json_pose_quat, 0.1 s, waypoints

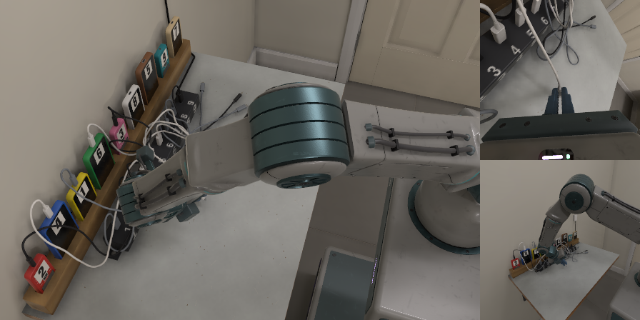R 528 54 39, -13 -61 -78, -66 -54 53, 6. Base. Camera 281 528 891, 18 -55 -81, -95 -31 -1
{"arm": {"position": [0.528, 0.054, 0.039], "rotation": [0.324, 0.875, -0.355, 0.058], "gripper": 0.006}, "base": [0.000, 0.000, 0.000]}

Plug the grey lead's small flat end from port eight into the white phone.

{"arm": {"position": [0.525, 0.055, 0.039], "rotation": [0.342, 0.858, -0.376, 0.068], "gripper": 0.000}}
